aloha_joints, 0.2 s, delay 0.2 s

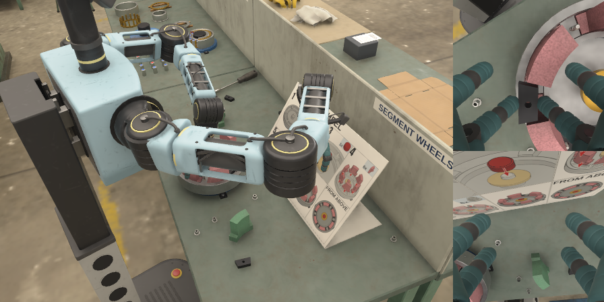R joints 97 61 -102 104 -88 84 -27, 472 -282 206, 0 -1 -100, -35 -94 0, 66, tips 19 -41 131, 19 41 131, -19 41 131, -19 -41 131. L joints 83 1 -104 106 92 -86 -28, 242 -40 124, -19 18 -96, 69 72 0, 64, tips 19 40 131, 19 -39 131, -19 -16 131, -19 16 131. Torso joints 776. Base. Camera -107 -832 919, 38 66 -65, 83 -55 -7
[1.441, 0.016, -1.813, 1.848, 1.610, -1.500, -0.496, 0.57, 0.019, 0.040, 0.131, 0.019, -0.039, 0.131, -0.019, -0.016, 0.131, -0.019, 0.016, 0.131, 1.700, 1.067, -1.777, 1.817, -1.541, 1.467, -0.475, 0.59, 0.019, -0.041, 0.131, 0.019, 0.041, 0.131, -0.019, 0.041, 0.131, -0.019, -0.041, 0.131, 0.776, 0.000, 0.000, 0.000]

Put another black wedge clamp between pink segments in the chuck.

[1.427, 0.026, -1.834, 1.838, 1.591, -1.485, -0.514, 0.57, 0.019, 0.040, 0.131, 0.019, -0.039, 0.131, -0.019, -0.011, 0.130, -0.019, 0.012, 0.130, 1.700, 1.067, -1.777, 1.817, -1.541, 1.467, -0.475, 0.59, 0.019, -0.041, 0.131, 0.019, 0.041, 0.131, -0.019, 0.041, 0.131, -0.019, -0.041, 0.131, 0.776, 0.000, 0.000, 0.000]
